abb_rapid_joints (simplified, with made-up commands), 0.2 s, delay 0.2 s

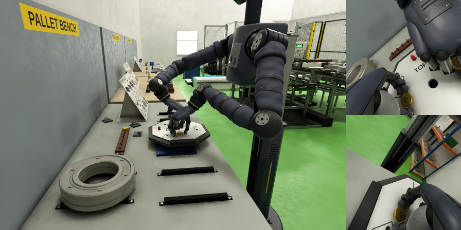R joints 67 10 -90 74 105 -90 -106, 408 12 78, 0 0 -100, -98 19 0, 34, tips 15 22 124, 24 71 125, 6 71 125, -10 40 66, -21 40 59. L joints 16 42 -51 131 6 -86 62, 404 151 79, 1 0 -100, -100 -1 -1, 34, tips 15 -22 124, 24 -71 125, 7 -72 125, -10 -40 66, -21 -39 59. Torso joints 811. Base. Camera 496 1029 463, -6 -94 -32, -100 7 0
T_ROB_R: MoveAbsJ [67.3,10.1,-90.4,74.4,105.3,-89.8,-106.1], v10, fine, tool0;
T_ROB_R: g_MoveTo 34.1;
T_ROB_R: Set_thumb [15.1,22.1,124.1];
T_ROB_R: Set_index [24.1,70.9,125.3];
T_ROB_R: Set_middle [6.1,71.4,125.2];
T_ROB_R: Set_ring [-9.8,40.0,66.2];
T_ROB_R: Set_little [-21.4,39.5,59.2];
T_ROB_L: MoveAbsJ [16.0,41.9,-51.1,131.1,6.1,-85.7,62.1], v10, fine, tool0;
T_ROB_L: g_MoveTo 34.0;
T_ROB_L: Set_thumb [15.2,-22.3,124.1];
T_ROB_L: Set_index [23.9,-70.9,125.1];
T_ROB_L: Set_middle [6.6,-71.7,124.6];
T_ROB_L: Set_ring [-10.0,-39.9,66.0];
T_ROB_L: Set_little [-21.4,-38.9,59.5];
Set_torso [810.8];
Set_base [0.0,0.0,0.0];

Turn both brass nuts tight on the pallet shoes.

T_ROB_R: MoveAbsJ [67.3,10.2,-90.4,74.5,105.2,-89.7,-106.0], v10, fine, tool0;
T_ROB_R: g_MoveTo 8.7;
T_ROB_R: Set_thumb [16.0,40.3,120.5];
T_ROB_R: Set_index [23.1,61.8,123.6];
T_ROB_R: Set_middle [6.1,61.9,122.5];
T_ROB_R: Set_ring [-9.8,40.0,63.2];
T_ROB_R: Set_little [-21.4,39.5,57.2];
T_ROB_L: MoveAbsJ [16.0,41.9,-51.1,131.2,6.0,-85.8,62.1], v10, fine, tool0;
T_ROB_L: g_MoveTo 24.6;
T_ROB_L: Set_thumb [15.2,-23.6,124.0];
T_ROB_L: Set_index [24.0,-62.7,125.2];
T_ROB_L: Set_middle [6.6,-63.9,124.9];
T_ROB_L: Set_ring [-10.0,-39.7,65.5];
T_ROB_L: Set_little [-21.2,-38.8,59.5];
Set_base [0.1,0.0,0.0];
